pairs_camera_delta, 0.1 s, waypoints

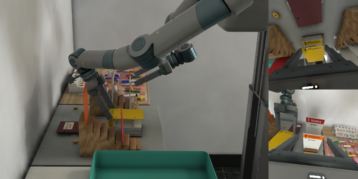R 13 -53 1850, -89 44 16, 0 -34 94, 128. L -101 91 1695, 47 84 28, 4 -34 94, 104. Base. Camera 760, 1 -94 -34

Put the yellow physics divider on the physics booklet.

R: position x=-8 y=+5 z=+2 rotation rx=+0.0 ry=-0.1 rz=+0.0 grip=+1 | L: position x=-6 y=+4 z=+3 rotation rx=+0.1 ry=-0.2 rz=+0.7 grip=-8 | base forward=+0 left=+0 turn_left=+0.0
